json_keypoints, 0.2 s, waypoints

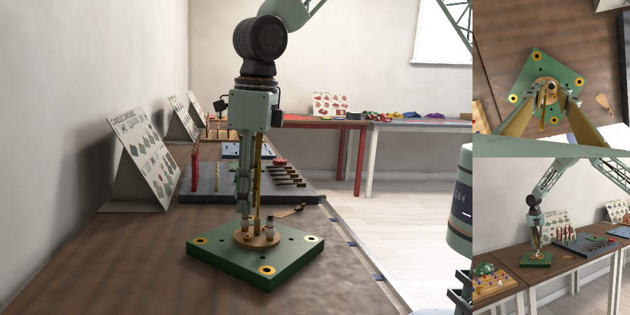R 861 304 117, 4 -3 -100, -32 -95 2, 34. Camera 917 1035 381, -4 -97 -22, -100 3 3
{"arm": {"points": [856.3, 308.0, 236.6, 869.2, 329.4, 116.2, 852.2, 278.6, 117.2]}}

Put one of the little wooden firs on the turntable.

{"arm": {"points": [856.6, 298.1, 266.6, 868.9, 319.4, 146.1, 851.9, 268.6, 147.3]}}
